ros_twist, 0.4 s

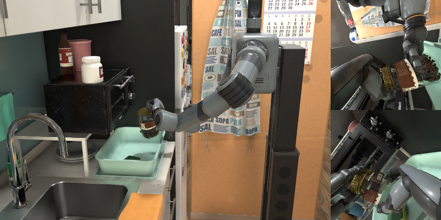R 511 97 166, 60 80 1, 80 -60 -2, 73, tips 12 2 123, 28 91 125, 6 92 124, -17 92 121. L 518 124 244, 81 -50 -30, 33 82 -47, 40, tips 15 -10 124, 27 -89 125, 6 -45 64, -13 -42 57. Camera 252 1530 689, 12 -95 -29, -99 -12 -2

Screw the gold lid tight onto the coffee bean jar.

right_twist: {linear: {x: -0.001, y: -0.001, z: -0.005}, angular: {x: 0.00, y: 0.00, z: 0.00}}
right_gripper: {position: 0.058}
right_thumb: {thumb_x: -0.004, thumb_y: -0.043, thumb_z: 0.017}
right_index: {index_x: 0.003, index_y: 0.033, index_z: 0.008}
right_middle: {middle_x: 0.000, middle_y: 0.022, middle_z: 0.005}
right_ring: {ring_x: -0.002, ring_y: 0.016, ring_z: 0.001}
left_twist: {linear: {x: 0.000, y: 0.000, z: 0.000}, angular: {x: 0.00, y: 0.00, z: 0.00}}
left_gripper: {position: 0.025}
left_thumb: {thumb_x: 0.000, thumb_y: 0.000, thumb_z: 0.000}
left_index: {index_x: 0.000, index_y: 0.000, index_z: 0.000}
left_middle: {middle_x: 0.000, middle_y: 0.000, middle_z: 0.000}
left_ring: {ring_x: 0.000, ring_y: 0.000, ring_z: 0.000}
